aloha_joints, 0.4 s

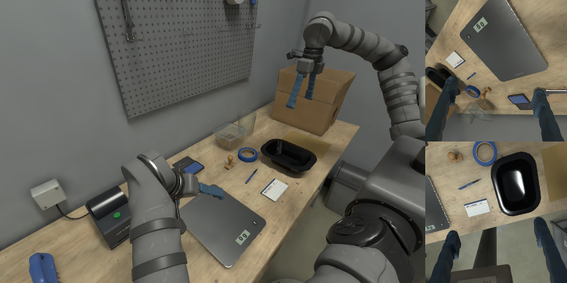R joints 139 33 -100 94 -95 131 -165, 424 -143 1306, 0 0 -100, 0 -100 0, 124. L joints 41 91 -18 111 -88 105 132, 407 386 1151, 18 -54 -82, 67 67 -30, 124. Camera 82 599 1612, 64 -53 -56, -64 -77 0
[0.710, 1.594, -0.320, 1.931, -1.529, 1.831, 2.312, 1.00, 2.422, 0.577, -1.750, 1.644, -1.666, 2.279, -2.874, 1.00]

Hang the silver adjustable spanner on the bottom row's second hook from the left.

[1.163, 1.193, -0.655, 1.567, -2.165, 2.253, 1.728, 0.64, 2.422, 0.577, -1.750, 1.644, -1.666, 2.280, -2.875, 1.00]
